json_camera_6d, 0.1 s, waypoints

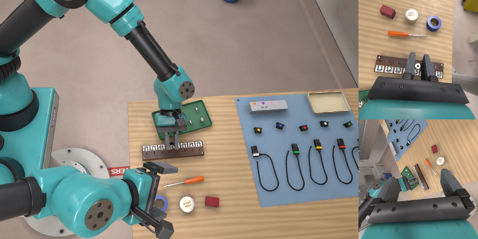R -37 158 575, 61 10 78, -24 97 7, 94. L -24 82 853, 3 97 23, -99 6 -12, 17. Camera 891, 9 -44 -89
{"right": {"position": [-0.037, 0.158, 0.575], "rotation": [0.751, 0.230, -0.618, -0.239, 0.968, 0.070], "gripper": 0.094}, "left": {"position": [-0.024, 0.082, 0.853], "rotation": [0.133, 0.222, -0.966, -0.991, 0.061, -0.122], "gripper": 0.017}}

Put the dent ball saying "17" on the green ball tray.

{"right": {"position": [-0.036, 0.157, 0.575], "rotation": [0.751, 0.230, -0.618, -0.239, 0.968, 0.070], "gripper": 0.094}, "left": {"position": [-0.015, 0.057, 0.861], "rotation": [0.139, 0.221, -0.965, -0.989, 0.069, -0.127], "gripper": 0.013}}
